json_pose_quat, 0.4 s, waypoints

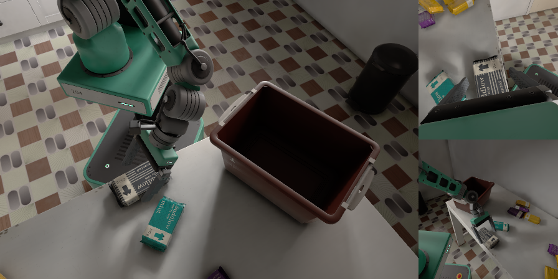R 387 230 39, 45 -40 -80, -66 -75 0, 110. Camera 663 499 769, -52 -14 -84, -28 96 1
{"arm": {"position": [0.387, 0.230, 0.039], "rotation": [0.112, 0.888, -0.334, 0.295], "gripper": 0.110}}

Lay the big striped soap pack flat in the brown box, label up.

{"arm": {"position": [0.390, 0.227, 0.021], "rotation": [0.111, 0.889, -0.333, 0.295], "gripper": 0.094}}
